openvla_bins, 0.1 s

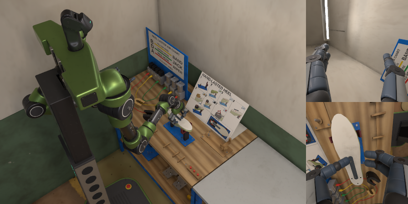R 165 116 2002, 10 70 71, -85 43 -30, 29, tips 0 -23 129, 12 23 131, -12 23 131. L -165 -160 1861, 63 -75 -20, 58 29 76, 126, tips 0 75 146, 12 -74 147, -12 -74 147. Base. Camera 2506, -6 -69 -72

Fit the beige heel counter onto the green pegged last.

133 144 116 131 133 140 60 128 128 128 128 128 128 128 128 128 128 128 128 128 128 128 255 128 128 128 128 128 128 128 128 128 128 128 128
